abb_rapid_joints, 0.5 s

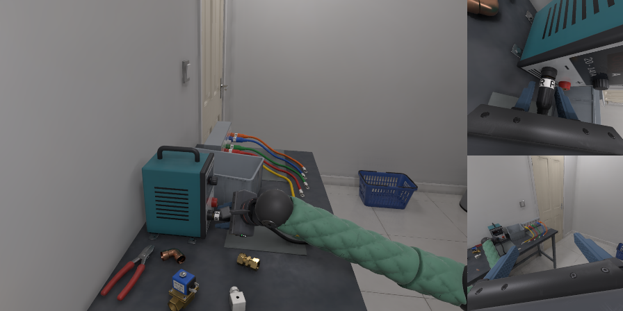R joints 73 43 -63 143 33 -49 -131, 576 59 463, 56 82 -14, 83 -55 13, 110. L joints 37 9 82 101 -2 -64 -163, 470 989 55, 45 72 -53, 70 8 71, 40. Torso joints 750. Camera -243 806 540, 91 20 -37, 22 -97 3
T_ROB_R: MoveAbsJ [72.9,42.6,-63.3,142.7,32.8,-49.4,-130.8], vmax, fine, tool0;
T_ROB_R: g_MoveTo 110.0;
T_ROB_L: MoveAbsJ [36.8,8.8,81.8,101.1,-2.1,-63.8,-163.1], vmax, fine, tool0;
T_ROB_L: g_MoveTo 39.9;
Set_torso [749.6];

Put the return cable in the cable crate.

T_ROB_R: MoveAbsJ [73.0,42.6,-63.3,142.7,32.9,-49.4,-130.8], vmax, fine, tool0;
T_ROB_L: MoveAbsJ [31.7,10.6,75.4,100.6,-9.4,-67.2,-157.1], vmax, fine, tool0;
